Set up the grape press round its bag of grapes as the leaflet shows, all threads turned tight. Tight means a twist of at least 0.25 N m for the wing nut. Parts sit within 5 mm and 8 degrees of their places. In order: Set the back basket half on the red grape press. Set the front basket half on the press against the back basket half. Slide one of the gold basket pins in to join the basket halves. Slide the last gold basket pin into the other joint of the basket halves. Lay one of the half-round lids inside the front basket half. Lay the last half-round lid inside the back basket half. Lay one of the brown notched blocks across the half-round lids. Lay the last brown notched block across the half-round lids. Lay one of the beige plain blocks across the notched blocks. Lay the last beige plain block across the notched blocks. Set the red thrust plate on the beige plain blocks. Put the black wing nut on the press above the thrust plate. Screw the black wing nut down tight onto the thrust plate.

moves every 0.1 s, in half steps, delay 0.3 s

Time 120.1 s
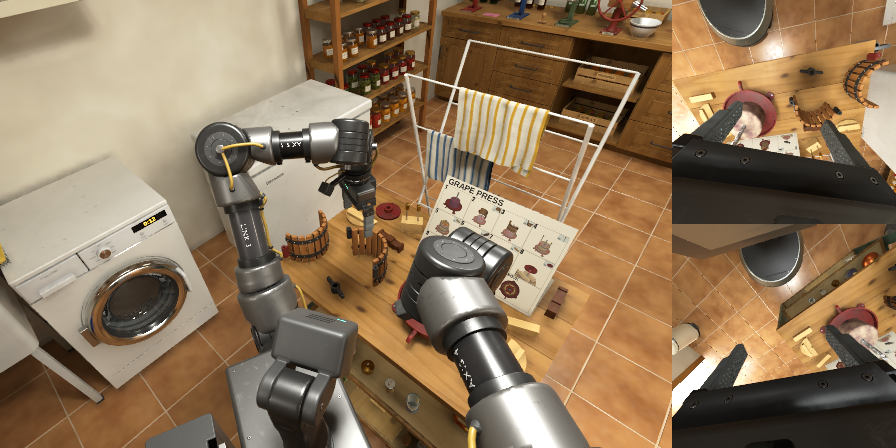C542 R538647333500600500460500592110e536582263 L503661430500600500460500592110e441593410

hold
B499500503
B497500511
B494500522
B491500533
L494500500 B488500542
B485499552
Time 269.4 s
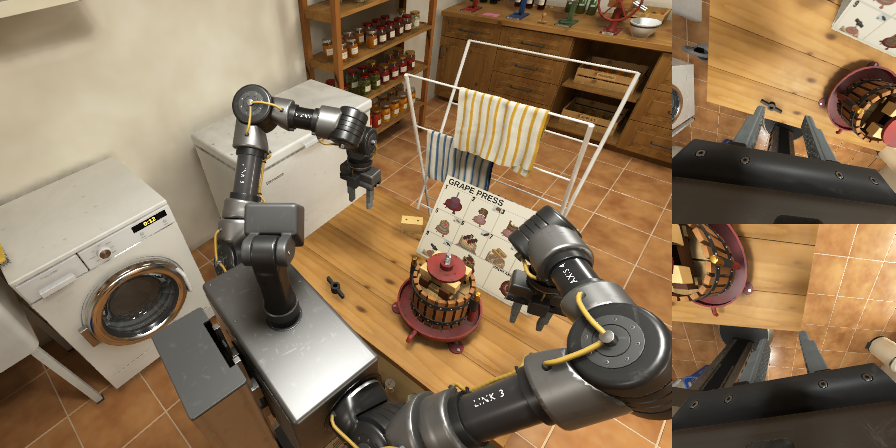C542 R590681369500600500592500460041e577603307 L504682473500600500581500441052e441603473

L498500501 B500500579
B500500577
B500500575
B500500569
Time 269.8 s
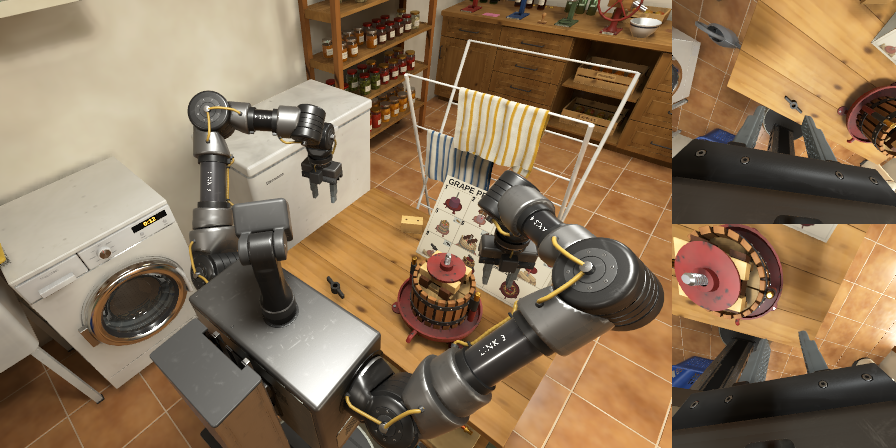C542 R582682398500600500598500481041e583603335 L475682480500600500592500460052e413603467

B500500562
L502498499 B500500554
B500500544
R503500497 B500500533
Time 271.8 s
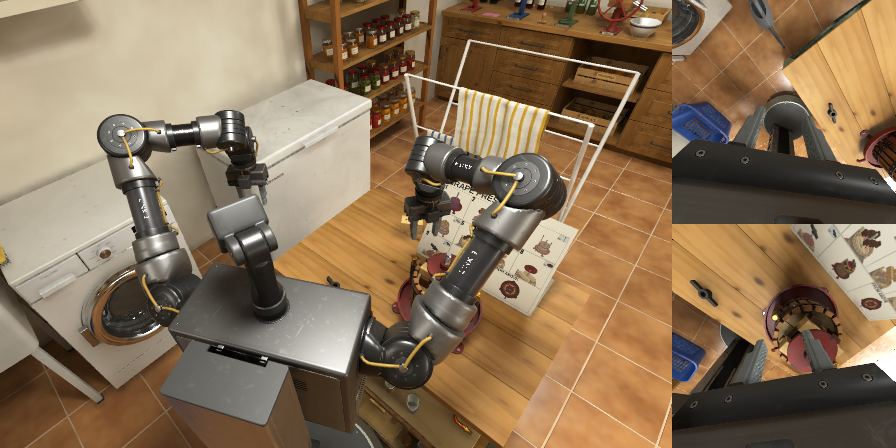C542 R547689441501600500598499518050e578605385 L425682478500600500600500496052e372603443

R406588515e446538582
R406588514e440546582
R406588514e434552580
R406590515e428558579
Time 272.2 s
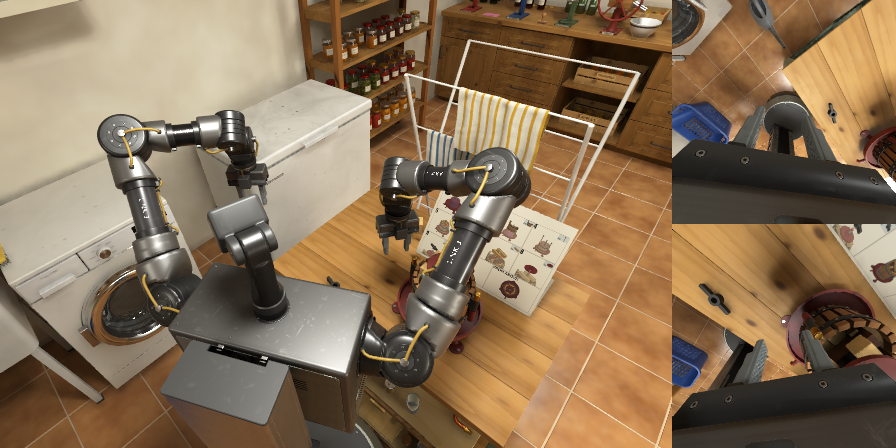C542 R525709444501600500598499518050e568614406 L425682478500600500600500496052e372603443

R406590515e421562574
R407588516e418564565
R410586515
R412582513
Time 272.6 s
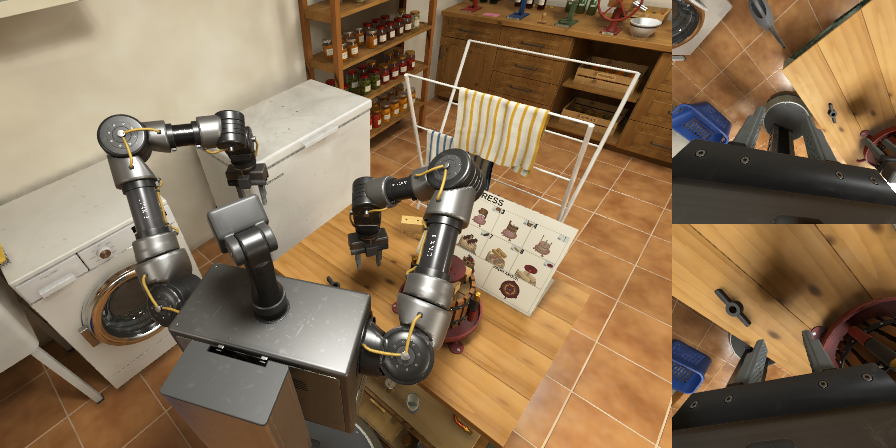C542 R508726447501600499598499518050e557623419 L425682478500600500600500496052e372604443

R423572512
R445554511
R467532507
R484514504
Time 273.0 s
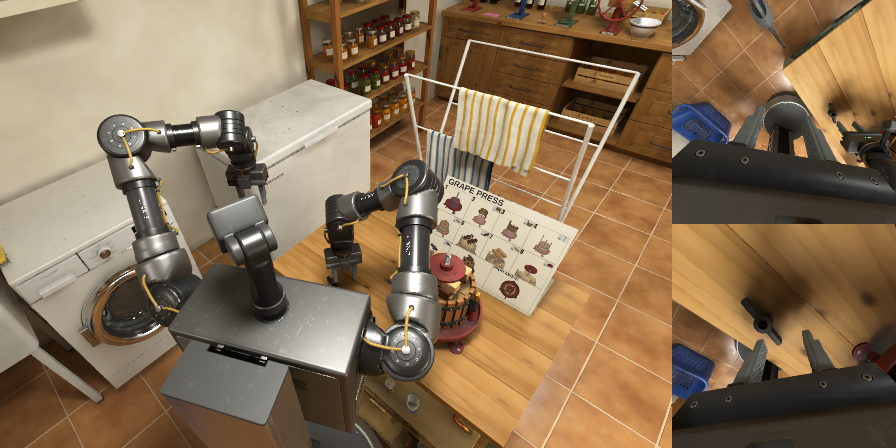C542 R489743450501600499598500518050e539637432 L425682478500600500600500496052e372604443

R494506500
R498502499
hold
hold
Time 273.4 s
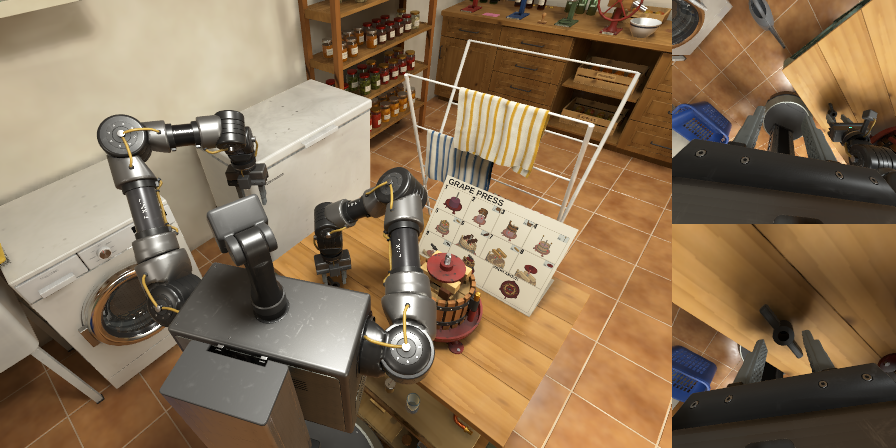C542 R482750451501600500598500518050e530644435 L425682478500600500600500496052e372604443

R500502500
R500508500499502502500
R500512500
R500512500
R498510499502502501500
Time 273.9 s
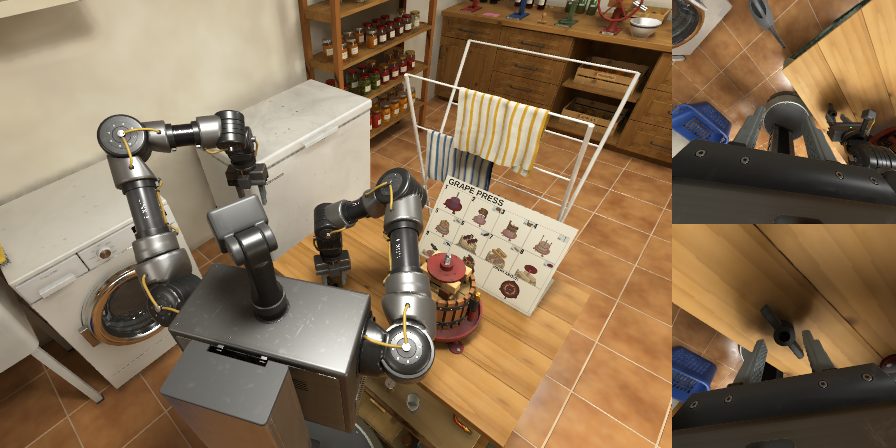C542 R482750451500600500598500518050e530645435 L425682478500600500600500496052e372604443

R498510499
R500510500500500500500
R502512501
R500512500
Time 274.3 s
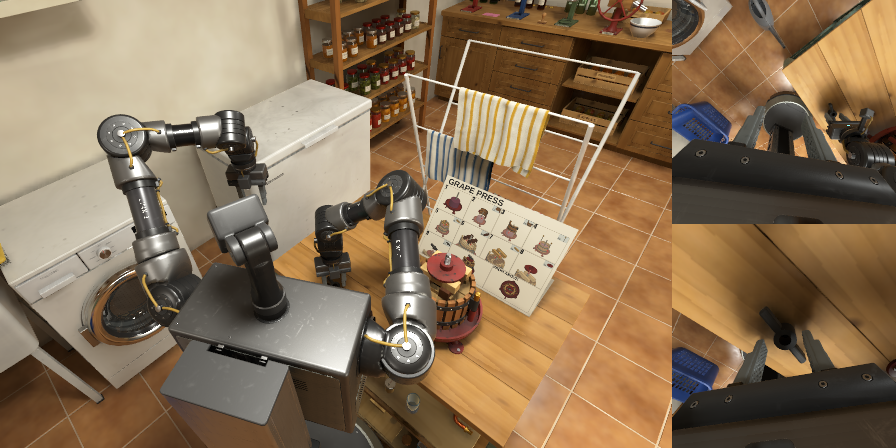C542 R482753451499600500599501517050e530647436 L425682478500600500600500496052e372604443

R500510500
R500510500
R500510500
R501510498
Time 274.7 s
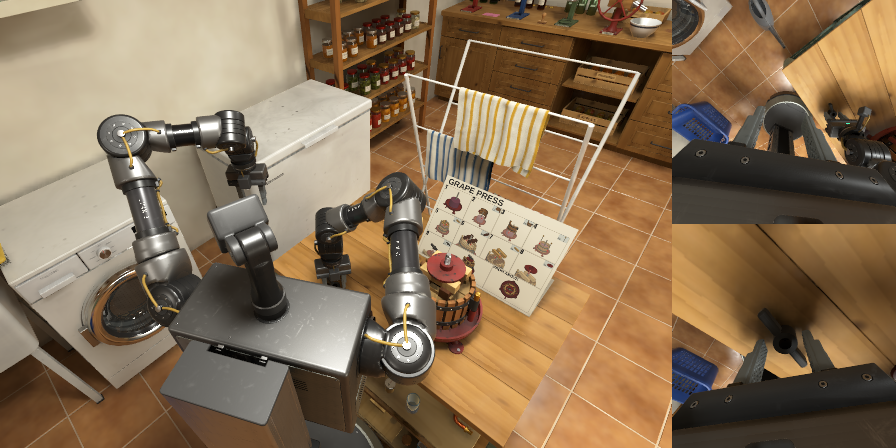C542 R482755451499600500599501517050e530649436 L425682478500600500600500496052e372604443

R501510498
R500510500
hold
hold
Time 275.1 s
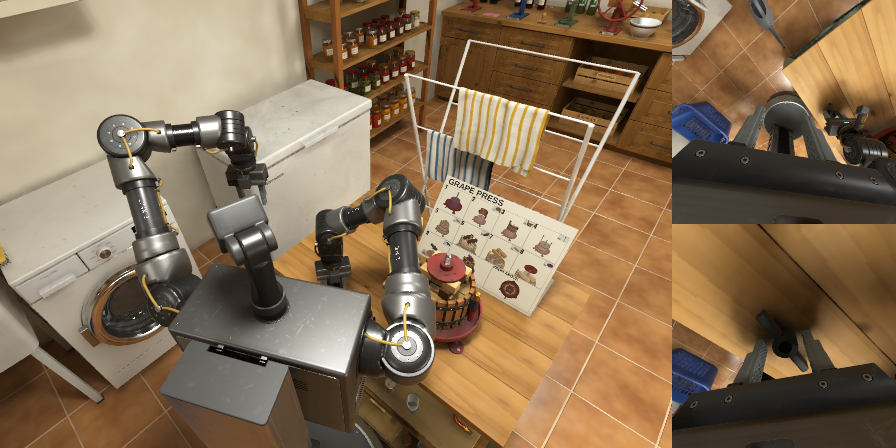C542 R482757451500600500599500517050e530650437 L425682478500600500600500496052e372604443

hold
R501500498500500500460
R501500498500500500460
R500500500500500500460
R500500500500500500461
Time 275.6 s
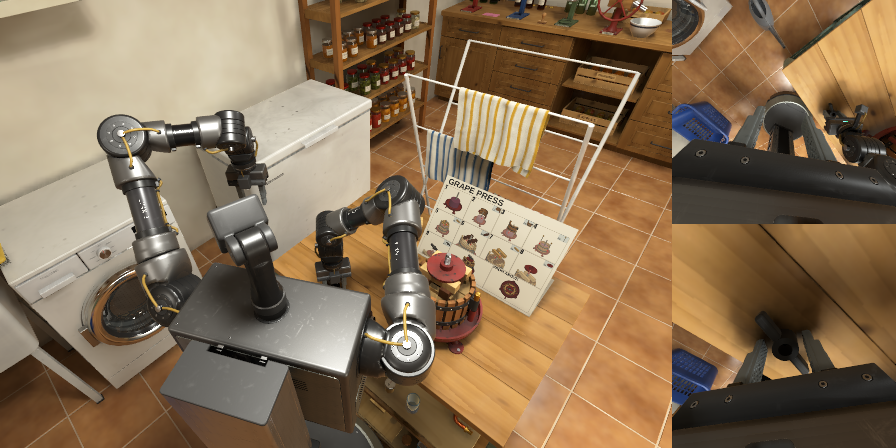C542 R482758451500600500599500517050e530652437 L425682478500600500600500496052e372604443

hold
hold
R500494500
R502480499e499480496
R511462497500498500500e511462491
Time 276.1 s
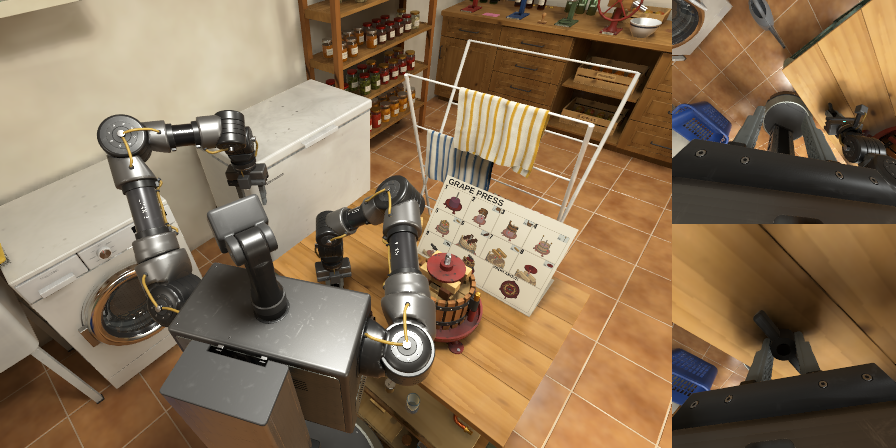C542 R482758451500600500599500517029e530652437 L425682478500600500600500496052e372604443

R531444488500494500500
R554428481500490500500
R574414476500486500500
R586406471500484500500
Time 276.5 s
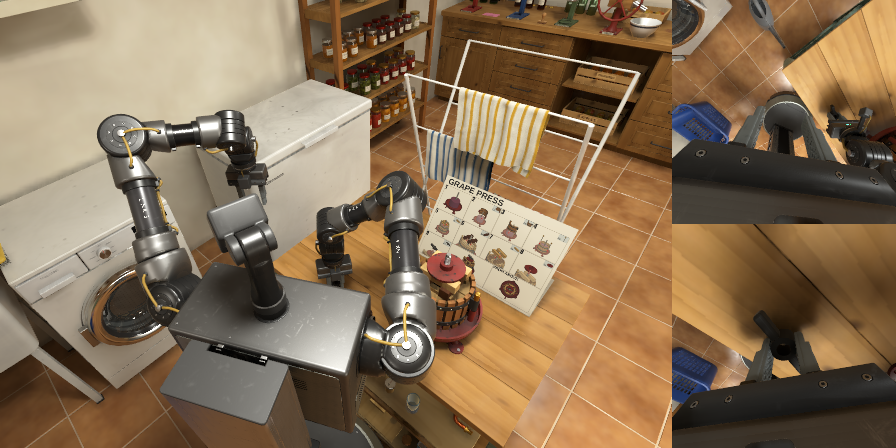C542 R484753451500600500598500518029e531648436 L425682478500600500600500496052e372603443

R588404470500482500500
R591404469498482499500e584422429
R588406470498484499500e579424419
R588406470498484499500
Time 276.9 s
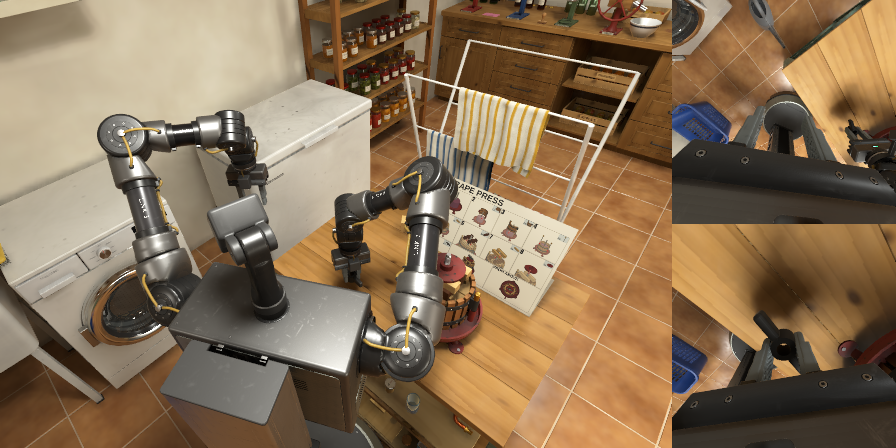C542 R499735445499600501596500528029e546633429 L425682478500600499600500496052e372603443

R591404469498482499500
R591404469500482500500
R591406469501482498500
R591406469499482498500e549456398
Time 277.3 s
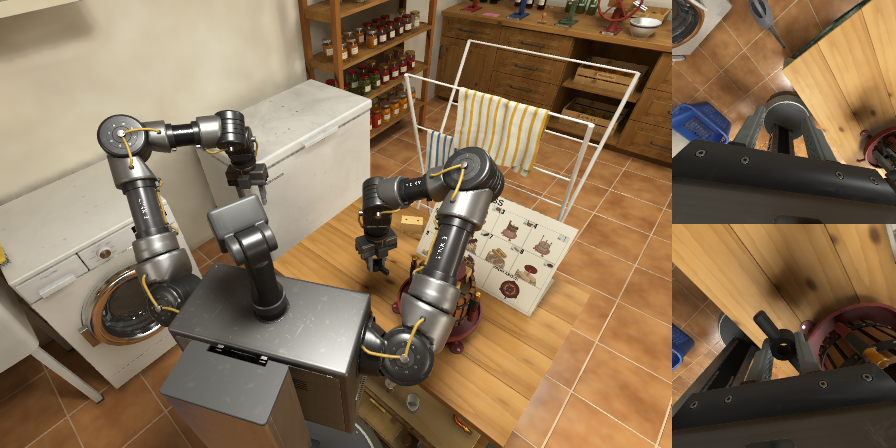C542 R518716439499600500592501540029e563618412 L425682478500600499600500496052e372604443

R591404469498484499500e542458396
R590406471498484499500e534468400
R593412469501482498500e528476406
R590430471501482498500e522484421
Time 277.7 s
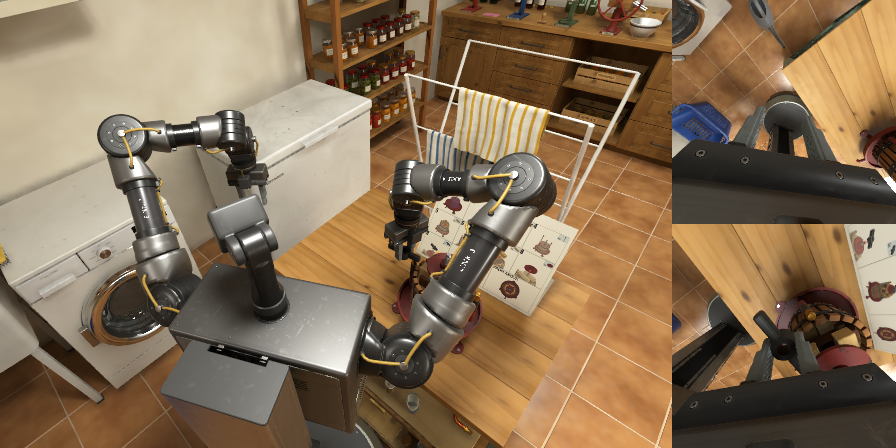C542 R537696433499600500586500552029e577608391 L425682478500600500600500496052e372604443

R581462474498484499500e523496444
R560496480498490499500e522508467
R534520489499494498500
R514526496
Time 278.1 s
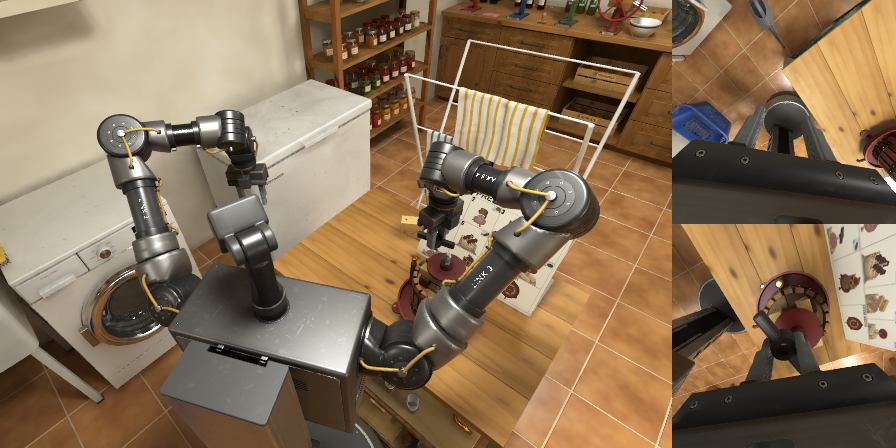C542 R556680426499600501579500562029e584603371 L425682478500600500600500496052e372604443

R502518499
R500508500
hold
hold
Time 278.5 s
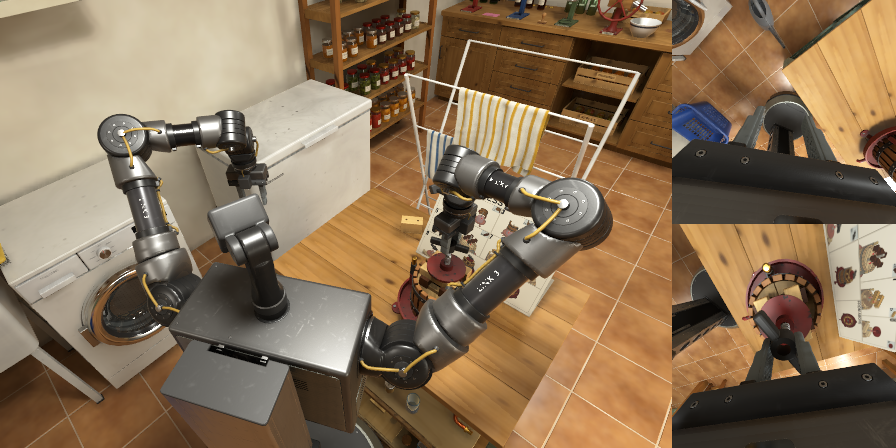C542 R562684424500600500576500565029e588605367 L425682478500600500600500496052e372603443

hold
hold
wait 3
R501498498
R502500499501500502500
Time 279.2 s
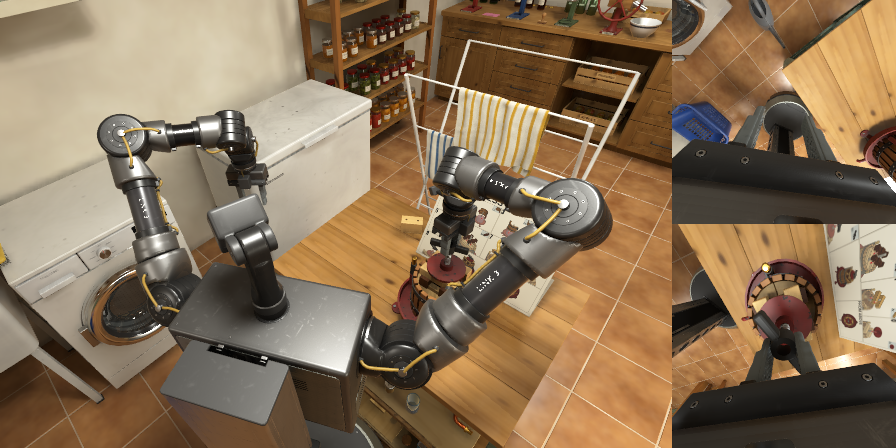C542 R562685424500600500576500565029e589606367 L425682478500600500600500496052e372603443

R502504499
R502506499501500502500
R501508498
R500508500
R500508500
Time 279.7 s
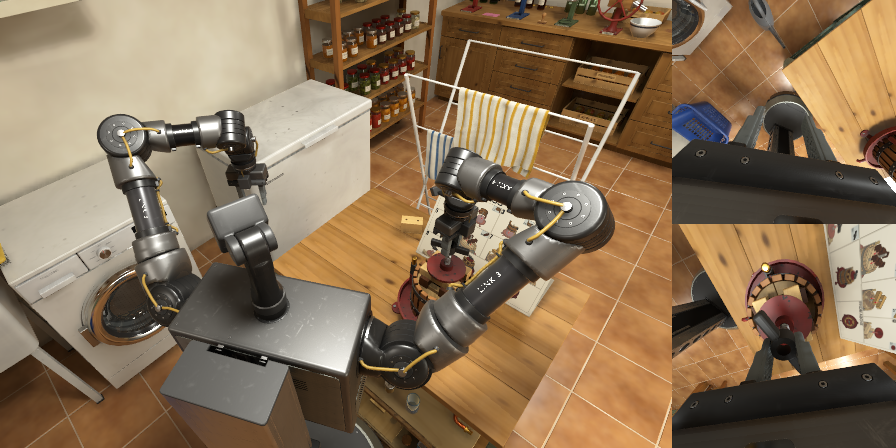C542 R563685424499600501576500565029e590607367 L425682478500600500600500496052e372603443

R500508500
R500510500
R500508500
R498508499
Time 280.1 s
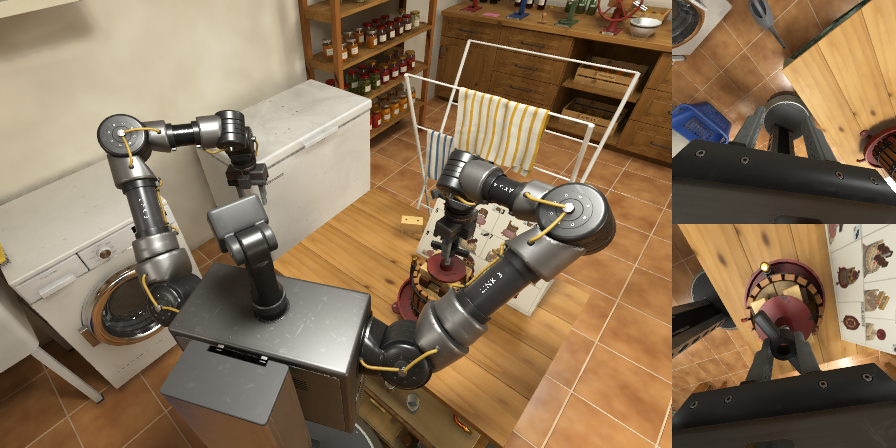C542 R563687424499600501576500565029e591608367 L425682478500600500600500496052e372603443

R498508499
R498508499
R500498500
hold
